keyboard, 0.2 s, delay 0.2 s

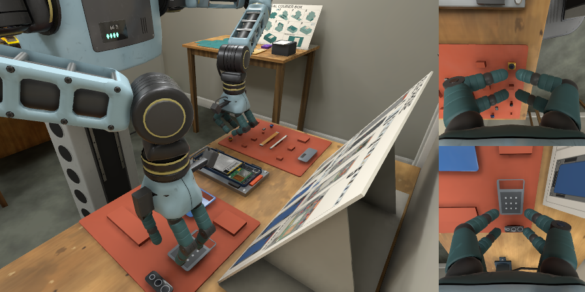R -71 341 290, 0 100 0, 75 0 -66, 39, tips 19 -28 131, 19 27 131, -19 27 131, -19 -28 131. L 39 384 713, 2 100 3, -77 0 64, 9, tips 19 12 109, 19 -13 109, -19 -12 109, -19 13 109. Base. Camera 405, -1 51 86, 100 2 0

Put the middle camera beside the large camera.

R> x1 L> f1
